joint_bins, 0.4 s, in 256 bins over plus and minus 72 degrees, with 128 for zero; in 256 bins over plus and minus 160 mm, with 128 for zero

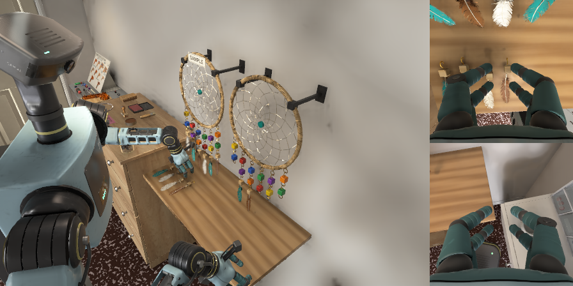R joints -6 40 -26 133 10 -70 125, 436 -174 163, 63 12 -77, 19 -98 0, 29, tips 19 -22 131, 19 23 131, -19 22 131, -19 -22 131. L joints -25 47 10 113 40 -73 121, 379 424 84, 26 7 -96, 34 -94 3, 29, tips 19 22 131, 19 -22 131, -19 -22 131, -19 22 131. Torso joints 866. Base. Camera 269 -566 874, 21 82 -54, 97 -25 -1

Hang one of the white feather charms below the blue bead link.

128 128 128 128 128 128 128 67 128 128 128 128 128 128 128 128 128 128 128 128 132 135 131 104 145 119 110 66 128 128 128 128 128 128 128 128 128 128 128 128 128 128 128 128
